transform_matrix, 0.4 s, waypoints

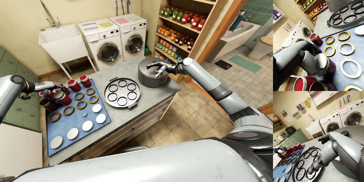R 586 -189 206, -16 89 -42, 98 18 0, 96, tips 17 -13 122, 29 106 123, 6 107 125, -13 40 67. L 556 477 119, 1 -1 -100, -80 59 -1, 60, tips 18 -9 123, 27 -85 125, 6 -86 125, -13 -41 67. Camera 123 -11 643, 58 -9 -81, -15 -99 0
right matrix: -0.076 0.984 -0.159 0.586 0.413 0.176 0.894 -0.189 0.908 0.003 -0.420 0.206; gripper: 0.096; thumb: 0.017 -0.013 0.122; index: 0.029 0.106 0.123; middle: 0.006 0.107 0.125; ring: -0.013 0.040 0.067
left matrix: -0.594 -0.804 0.006 0.556 -0.804 0.594 -0.006 0.477 0.002 -0.008 -1.000 0.119; gripper: 0.060; thumb: 0.018 -0.009 0.123; index: 0.027 -0.085 0.125; middle: 0.006 -0.086 0.125; ring: -0.013 -0.041 0.067

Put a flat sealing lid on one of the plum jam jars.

right matrix: -0.076 0.984 -0.159 0.586 0.413 0.176 0.893 -0.189 0.908 0.002 -0.420 0.206; index: 0.029 0.106 0.124; ring: -0.013 0.040 0.066
left matrix: -0.594 -0.804 0.008 0.556 -0.804 0.594 -0.005 0.477 -0.001 -0.009 -1.000 0.110; gripper: 0.045; thumb: 0.019 -0.013 0.123; index: 0.027 -0.083 0.125; middle: 0.006 -0.083 0.125
